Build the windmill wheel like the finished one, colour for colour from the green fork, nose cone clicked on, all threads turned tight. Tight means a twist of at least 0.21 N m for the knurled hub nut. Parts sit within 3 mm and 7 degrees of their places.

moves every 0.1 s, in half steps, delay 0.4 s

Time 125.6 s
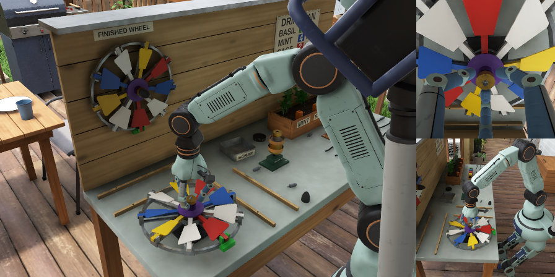C530 R487663451501600500407501464038t500473646i524513647m477514647e555556423

R500500500498390500500
R500500500500390500500
R500500500500390500500
R500500500498390500500
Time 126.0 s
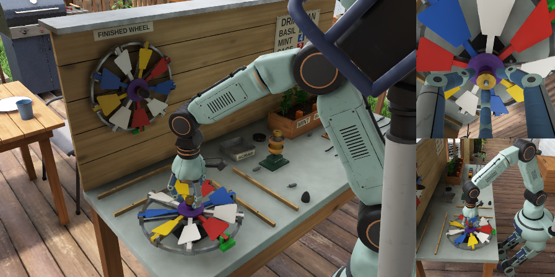C530 R487663451501600500463501407038t500473646i524513647m477514647e556556423

R500500500498392500500
R500500500500412500500
R500500500500438500500
R500500500500466500500
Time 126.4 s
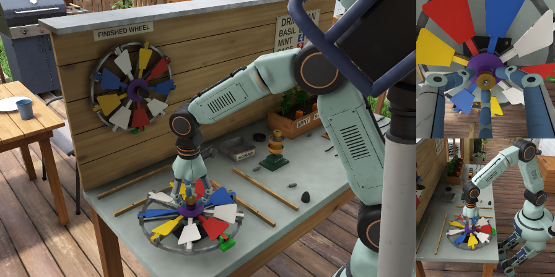C530 R487663451500600500543500410038t500473646i524513647m477514647e556556423

hold
R500500500500498500500
hold
hold
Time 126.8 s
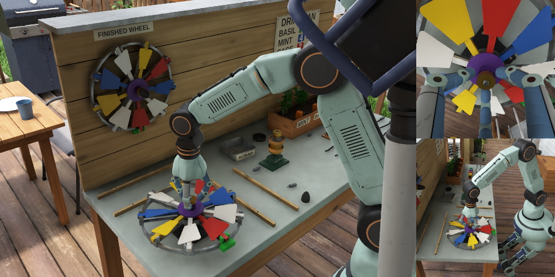C530 R487663451500600500580500441038t500473646i524513647m477514647e556556423

R500500500500502500500t500504500i495498500m504497500
hold
Rt500504500i495498500m504497500
R500500500500506500500t500504500i495497500m505497500
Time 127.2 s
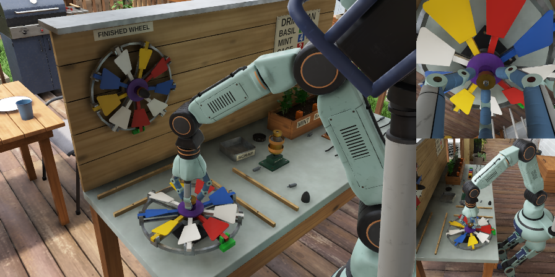C530 R487663451500600500581500441038t500473646i524513647m477514647e556556423

R500500500500524500500t500504500i499500500m502499500
R500500500500546500500t500499500i499499499
R500502500500574500500t500504498i492496496m507495496
R500502500500598500500t500509496i485493493m513491493
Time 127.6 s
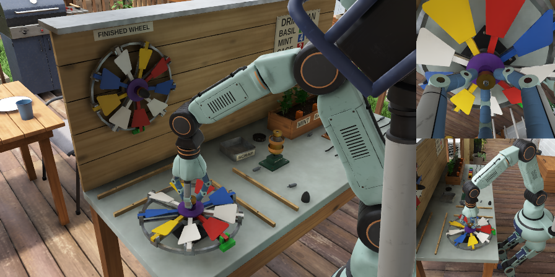C530 R487663451500600500580500439029t500478646i520511647m480511647e556556423

R500500500500608500500t500513494i481491491m517489491
R498500500500612500500
R498500500500612500500i483492492
R500500500502612500500
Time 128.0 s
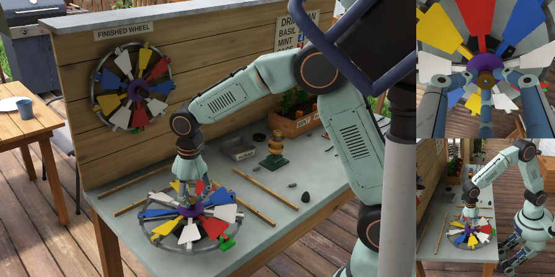C530 R487663451500600500539500408027t500478646i519510646m482511646e556556423

R500500500502612500500
R500500500500612500500
R500500500500610500500
R498500500500612500500
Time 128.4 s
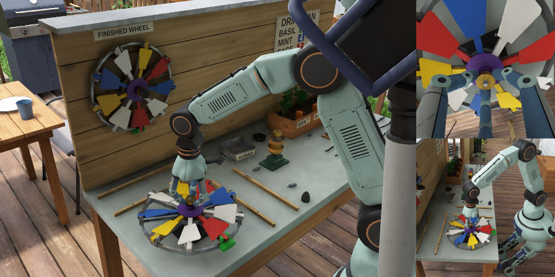C530 R487663451500600500459500409026t500479646i519510646m482510646e556556423

R498500500500612500500
R500500500500612500500
R500500500500612500500
R500500500502610500500
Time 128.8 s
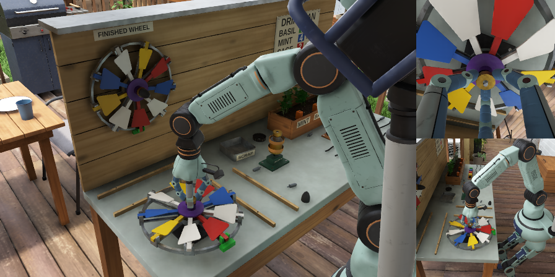C530 R487663451500600500405500469026t500479646i518510646m482510646e556556423

R500500500502612500500
R500500500500610500500
R500500500500612500500
R500500500500612500500
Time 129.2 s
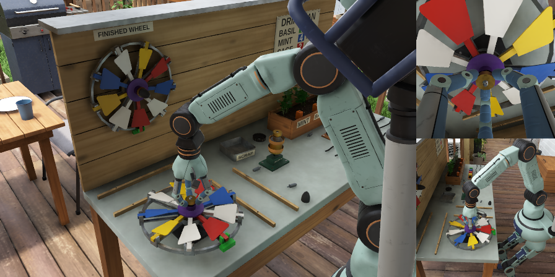C530 R487663451500600500413500550026t500479646i518510646m482510646e556556423

R498500500500612500500
R498500500500610500500
R500500500502610500500
R500500500502610500500
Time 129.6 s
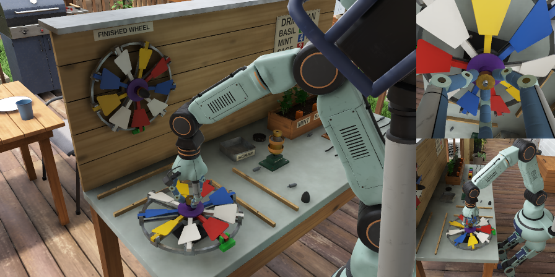C530 R487663451500600500489500599026t500479646i518510646m482510646e556556423

R500500500500610500500
R500500500500612500500
R498500500502612500500
R498500500502608500500
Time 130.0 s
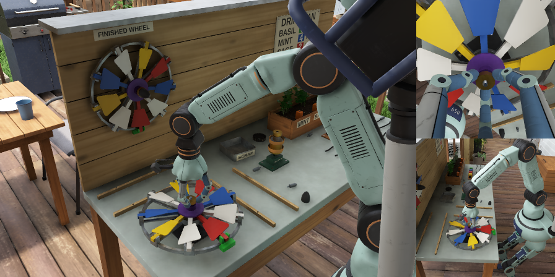C530 R487663451500600500557500582026t500479646i518510646m482510647e556556423

R500500500500588502500
R500500500500564502500
R498500500500534500500
hold
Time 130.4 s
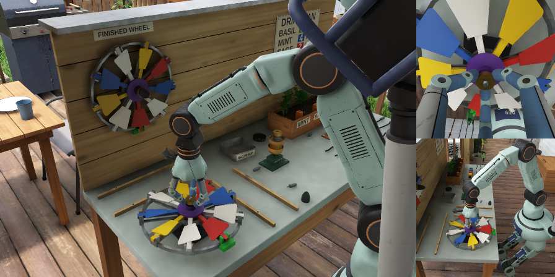C530 R487663451501600500599499514026t500479646i518510646m482510647e555556423

hold
Rt500509497i487494495m512492494
R498500500500496500500t500503499i496498498m504497498
R500500500500476500500t500499500i501500500m499500500
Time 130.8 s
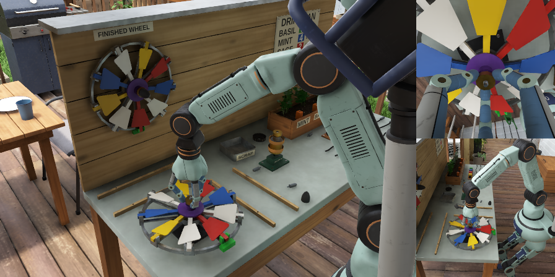C530 R487663451500600500599500484026t500479646i518510646m482510647e556556423

R500500500500452500500t500497500i503501500m498501500
R500500500500424500500t500495500i504501500m497503500
R500500500500402500500
R500500500500392500500t500499500
R500500500500390500500t500499500i502501500m498501500
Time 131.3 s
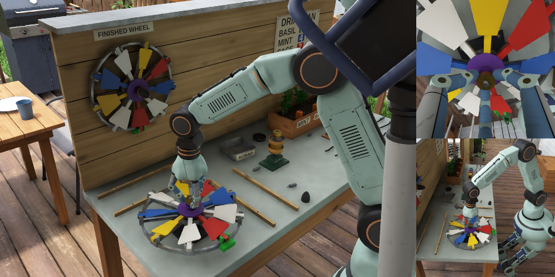C530 R487663451500600500600500496029t500478646i519512647m480510647e556556423

R500500500498390500500
R500500500498390500500i501501500
R500500500500388500500
R500500500500390500500t500499501
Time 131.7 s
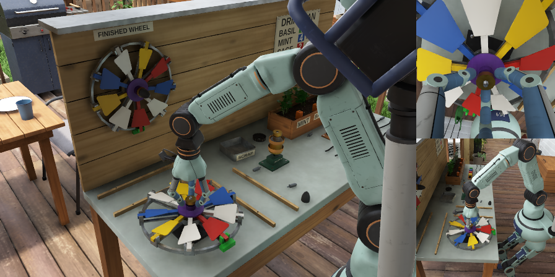C530 R487663451500600500570500571036t500474646i522513647m477513647e556556423

R500500500500390500500
R500500500500388500500
R500500500500388500500
R500500500500390498500
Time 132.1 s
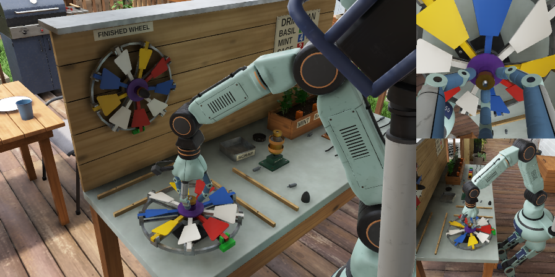C530 R487663451500600500506500600038t500473646i523513647m476513647e556556423

R500500500500390498500
R500500500498390500500
R500500500498390500500
R500500500500390500500
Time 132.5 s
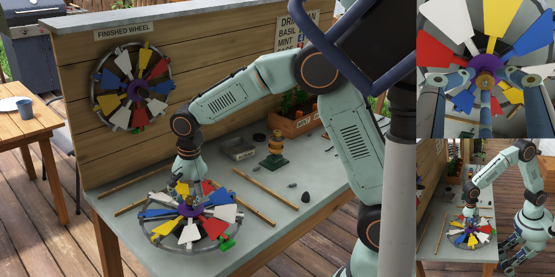C530 R487663451500600500430500571039t500472647i523513647m476513647e556556423

R500500500500390500500
R500500500500388500500
R500500500500390500500
R500500500500390500500
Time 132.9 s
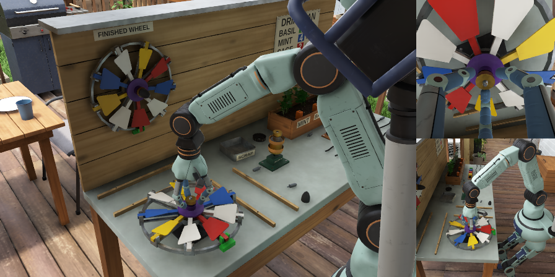C530 R487663451500600500400500497039t500472647i523513647m476513647e556556423

R500500500500388500500
R500500500500390500500
R500500500500388500500
R500500500500390500500
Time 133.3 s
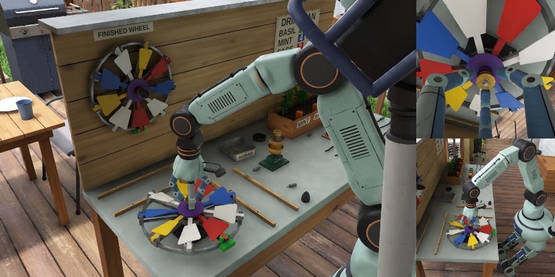C530 R487663451500600500435500424039t500472647i523513647m476513647e556556423

R500500500500390500500
R500500500500394500500
R500500500500414500500
R500500500500438500500
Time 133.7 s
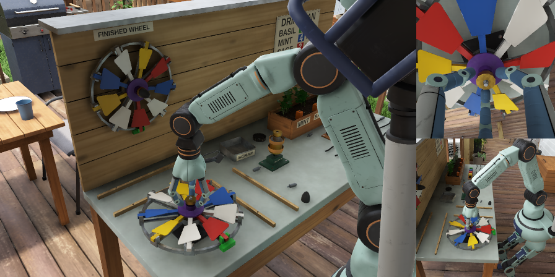C530 R487663451500600500512500401039t500472647i523513647m476513647e556556423

R500500500500466500500
R500500500500488500500
hold
hold
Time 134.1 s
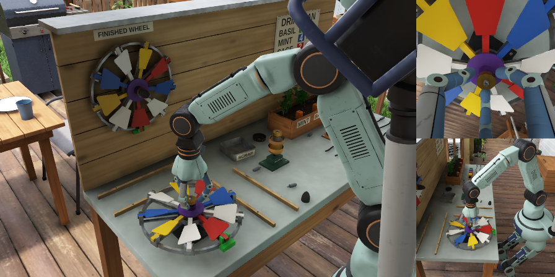C530 R487663451500600500573500432039t500472647i523514647m476513647e556556423

R500500500500502500500t500506500i495497500m505497500
hold
R500500500500502500500t500506500m505497500
R500500500500506500500t500506500m505497500
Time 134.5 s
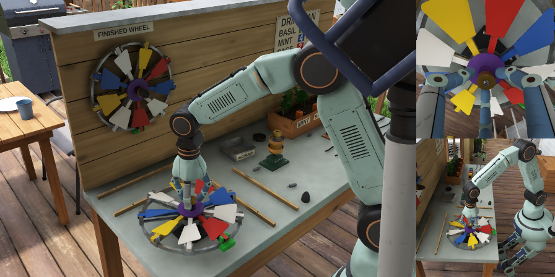C530 R487663451500600500580500440039t500472647i523514647m476513647e556556423

R500500500500522500500t500502499m502499499
R500500500500546500500t500506497i492495496m508496496
R500500500500576500500t500510495i486493493m512492493
R500500500500598500500
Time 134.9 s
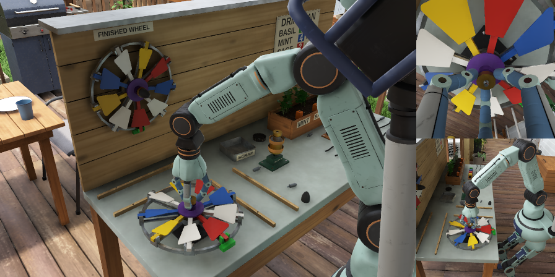C530 R487663451500600500579500439029t500478647i520511647m480511647e556556423

R500500500500608500500i486494494m512492494
R500500500500610500500t500511495i485493493m513492493
R500500500500610500500t500513494i483492492m515491492
R500500500500612500500m516490492
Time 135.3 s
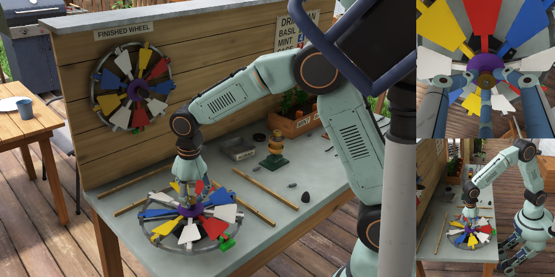C530 R487663451500600500546500411026t500480647i519510646m482511646e556556423

R500498500500612500500i482491491
R500498498500610500500
R500500498500610500500
R498500500500610500500
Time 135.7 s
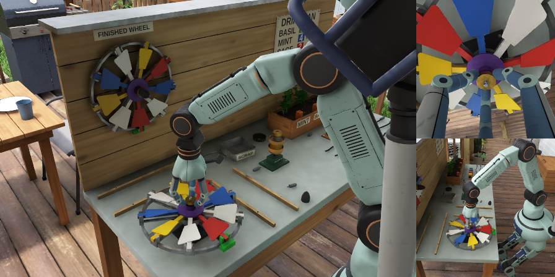C530 R487663451500600500467500406026t500480646i519510646m482510646e556556423

R498500500500610500500
R498500500500610500500
R498500500500612500500i483492492
R498500500500612500500
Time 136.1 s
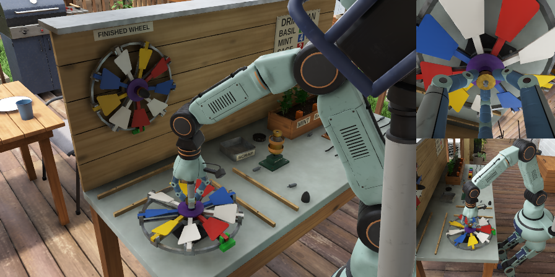C530 R487663451500600500408500461025t500480646i519510646m482510646e556556423

R498500500500610500500
R498500500500610500500
R498500500502610500500
R498500500502612500500
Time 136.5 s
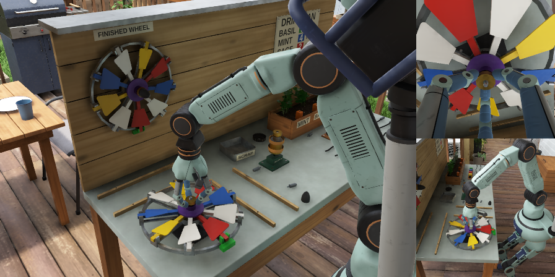C530 R487663451500600500409500542025t500479646i518510646m482510646e556556423

R498500500500612500500
R498500500500610500500
R498500500500610500500
R500500500502610501500
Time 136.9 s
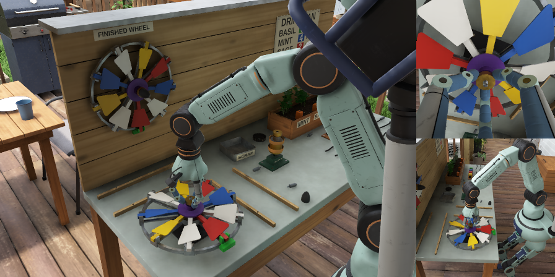C530 R487663451500600500469500595025t500479646i518510646m481510647e555556423

R500500500502610501500
R500500500500610500500i485491492
R499500502500610500500
R498500500500608500500
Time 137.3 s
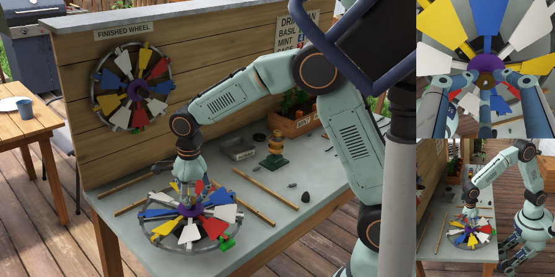C530 R487663451500600500549500587025t500480646i518511646m481510647e556556423

R500500500500588500500
R500500500500562500500
R500500500502534500500
Rt500511495i487492493m515492492
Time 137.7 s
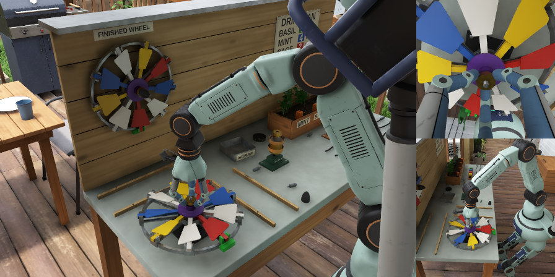C530 R487663451500600500597500523025t500480646i518511646m481510647e556556423

R500500500500502500500
Ri487492494
Rt500508497i490494496m511494495
Rt500503499i496498499m504498499
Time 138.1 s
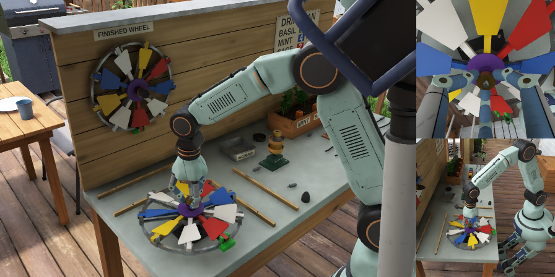C530 R487663451500600500599500484026t500480646i518511646m482510647e556556423

R500500502500494500500t500499500i501501500m499500500
R500500502500476500500t500497500i503502500m497501500
R500500500500454500500t500495500i504502500m496502500
R500500500500424500500t500494500i504502500m496504500
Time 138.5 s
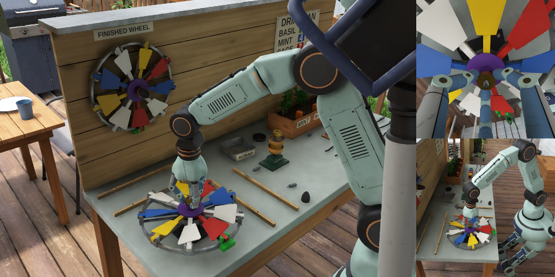C530 R487663451500600500599500484027t500479647i519511647m481510647e556556423

R500500500500402500500t500496500m497503500
R500500500500392500500
R500500500500390500500
R500500500498388500500
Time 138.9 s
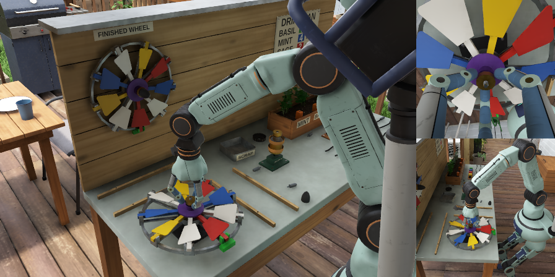C530 R487663451500600500598500518036t500474647i523513647m477512647e556556423

R500500500498388500500m501500500
R500500500500390500500
R500500500500390500500
R500500500500390500500
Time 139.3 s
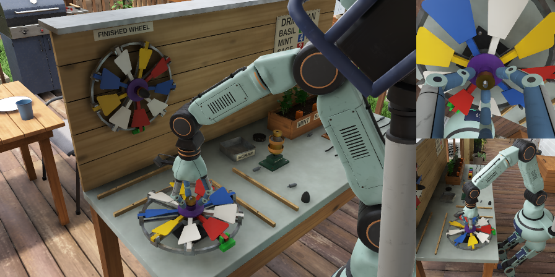C530 R487663451500600500553500585040t500472647i524514647m476514647e556556423

R500500500500390500500
R500500500500390500500
R500500500500390498500
R500500500500390498500
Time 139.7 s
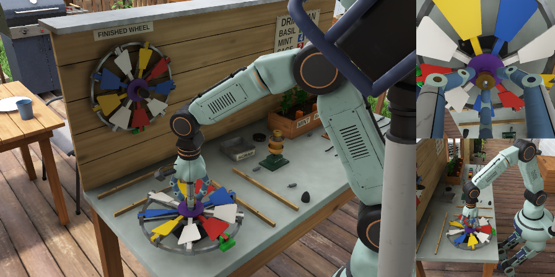C530 R487663451500600500474500597039t500472647i524514647m476514647e556556423

R500500500500390500500
R500500500498390500500
R500500500498388500500
R500500500500390500500
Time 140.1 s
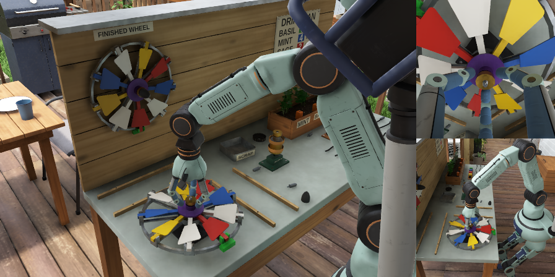C530 R487663451500600500407500538039t500472647i524514647m476514647e556556423

R500500500500390500500
R500500500500390500500
R500500500500388500500
R500500500500390500500
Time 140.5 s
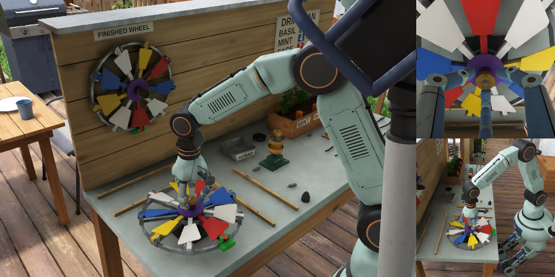C530 R487663451500600500406500466039t500472647i524514647m476514647e556556423

R500500500500388500500
R500500500500390500500
R500500500500390500500
R500500500500390500500
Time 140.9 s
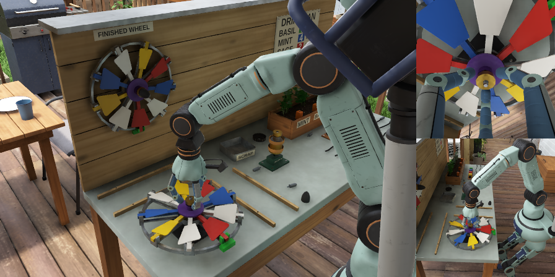C530 R487663451500600500462500408039t500472647i524514647m476514647e556556423

R500500500500394500500
R500500500500410500500
R500500500500436500500
R500500500500466500500
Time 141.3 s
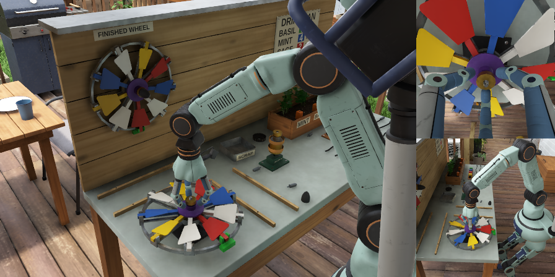C530 R487663451500600500541500409039t500472647i524514647m476514647e556556423

hold
hold
Rt500505500i495497500m505497500
R500500500500502500500
